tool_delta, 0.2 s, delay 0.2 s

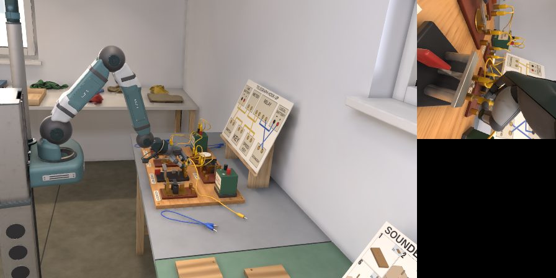R -45 674 1527, 73 63 -26, 37 -4 93, 0, tips 16 36 107, 18 56 110, 7 45 63. Base. Camera 755, 2 33 94, 100 -7 0

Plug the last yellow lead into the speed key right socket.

R505499503500500499500t505525482i506475480m500500500 B500500500
